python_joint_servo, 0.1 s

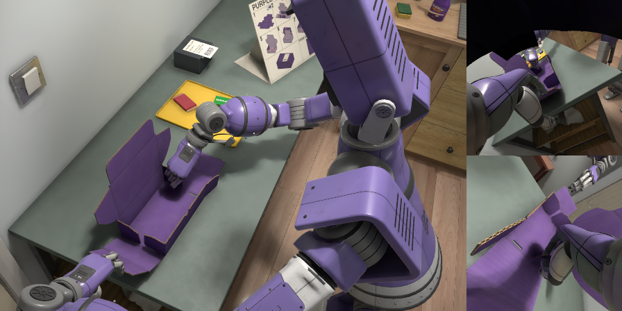R joints 46 30 -39 103 55 -65 -52, 482 -56 34, 35 -3 -94, 9 100 1, 0, tips 16 36 106, 19 50 107, 6 45 62, -10 44 55. L joints 64 53 -35 67 108 -94 -88, 470 321 118, 0 -18 -98, 4 98 -18, 57, tips 15 -11 125, 23 -83 125, 6 -83 125, -10 -40 66. Torso joints 486. Base. Camera 154 612 994, 16 -64 -75, -94 -33 8
right.servo_j([0.811, 0.518, -0.680, 1.793, 0.954, -1.135, -0.900])
right.gripper.move(0.000)
right.move_thumb(0.016, 0.036, 0.106)
right.move_index(0.019, 0.050, 0.107)
right.move_middle(0.006, 0.045, 0.062)
right.move_ring(-0.010, 0.044, 0.055)
left.servo_j([1.115, 0.930, -0.607, 1.171, 1.889, -1.649, -1.543])
left.gripper.move(0.057)
left.move_thumb(0.015, -0.011, 0.125)
left.move_index(0.023, -0.083, 0.125)
left.move_middle(0.006, -0.083, 0.125)
left.move_ring(-0.010, -0.040, 0.066)
torso.move(0.486)
base.move(0.000, 0.000, 0.000)

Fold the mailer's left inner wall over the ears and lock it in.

right.servo_j([0.809, 0.518, -0.682, 1.784, 0.956, -1.133, -0.905])
right.move_thumb(0.020, 0.053, 0.097)
right.move_index(0.024, 0.035, 0.095)
right.move_middle(0.006, 0.045, 0.063)
right.move_ring(-0.010, 0.043, 0.056)
left.servo_j([1.126, 0.914, -0.617, 1.110, 1.871, -1.669, -1.596])
left.move_thumb(0.015, -0.010, 0.125)
